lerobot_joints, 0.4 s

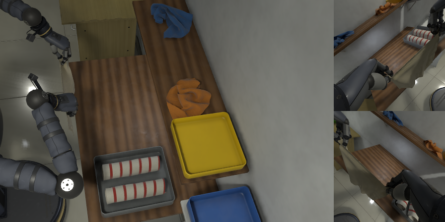R joints 84 26 -67 133 64 -97 86, 387 9 1167, -7 17 -98, 96 28 -2, 0, tips 14 50 123, 22 56 127, 4 54 126, -12 46 119, -27 49 110. L joints 0 96 16 137 94 -62 38, 388 257 1167, -7 -17 -98, -96 28 2, 0, tips 14 -57 118, 25 -55 126, 3 -52 124, -12 -47 122, -27 -50 109. Torso joints 778. Base. Camera 449 -817 2424, 23 50 -84, 96 -23 12
{"right_j1.pos": 84.2, "right_j2.pos": 26.0, "right_j3.pos": -66.6, "right_j4.pos": 132.7, "right_j5.pos": 64.3, "right_j6.pos": -97.2, "right_j7.pos": 86.1, "right_grip.pos": 0, "right_thumb_x.pos": 14.0, "right_thumb_y.pos": 49.5, "right_thumb_z.pos": 123.0, "right_index_x.pos": 21.9, "right_index_y.pos": 55.6, "right_index_z.pos": 126.8, "right_middle_x.pos": 4.5, "right_middle_y.pos": 54.4, "right_middle_z.pos": 125.6, "right_ring_x.pos": -11.6, "right_ring_y.pos": 46.0, "right_ring_z.pos": 119.1, "right_little_x.pos": -27.3, "right_little_y.pos": 49.2, "right_little_z.pos": 109.5, "left_j1.pos": 0.4, "left_j2.pos": 95.8, "left_j3.pos": 15.9, "left_j4.pos": 137.1, "left_j5.pos": 93.6, "left_j6.pos": -61.6, "left_j7.pos": 38.4, "left_grip.pos": 0, "left_thumb_x.pos": 14.0, "left_thumb_y.pos": -57.1, "left_thumb_z.pos": 118.0, "left_index_x.pos": 25.4, "left_index_y.pos": -54.7, "left_index_z.pos": 125.9, "left_middle_x.pos": 2.7, "left_middle_y.pos": -52.1, "left_middle_z.pos": 124.4, "left_ring_x.pos": -12.5, "left_ring_y.pos": -47.3, "left_ring_z.pos": 121.7, "left_little_x.pos": -27.1, "left_little_y.pos": -49.6, "left_little_z.pos": 109.3, "t1.pos": 777.5, "forward.pos": 0.0, "left.pos": 0.0, "turn_left.pos": 0.0}

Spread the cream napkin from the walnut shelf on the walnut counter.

{"right_j1.pos": 78.8, "right_j2.pos": 28.7, "right_j3.pos": -69.3, "right_j4.pos": 135.7, "right_j5.pos": 59.1, "right_j6.pos": -92.7, "right_j7.pos": 84.3, "right_grip.pos": 0, "right_thumb_x.pos": 19.4, "right_thumb_y.pos": 80.2, "right_thumb_z.pos": 104.6, "right_index_x.pos": 19.2, "right_index_y.pos": 31.8, "right_index_z.pos": 116.0, "right_middle_x.pos": 4.8, "right_middle_y.pos": 44.5, "right_middle_z.pos": 120.7, "right_ring_x.pos": -11.6, "right_ring_y.pos": 46.1, "right_ring_z.pos": 119.1, "right_little_x.pos": -27.3, "right_little_y.pos": 50.0, "right_little_z.pos": 109.4, "left_j1.pos": -0.3, "left_j2.pos": 82.1, "left_j3.pos": 14.6, "left_j4.pos": 138.6, "left_j5.pos": 87.0, "left_j6.pos": -68.9, "left_j7.pos": 33.8, "left_grip.pos": 0, "left_thumb_x.pos": 19.0, "left_thumb_y.pos": -73.8, "left_thumb_z.pos": 107.8, "left_index_x.pos": 19.1, "left_index_y.pos": -34.3, "left_index_z.pos": 116.8, "left_middle_x.pos": 4.5, "left_middle_y.pos": -43.7, "left_middle_z.pos": 120.1, "left_ring_x.pos": -12.5, "left_ring_y.pos": -47.2, "left_ring_z.pos": 121.7, "left_little_x.pos": -27.2, "left_little_y.pos": -49.5, "left_little_z.pos": 109.3, "t1.pos": 777.5, "forward.pos": 0.0, "left.pos": 0.0, "turn_left.pos": 0.0}
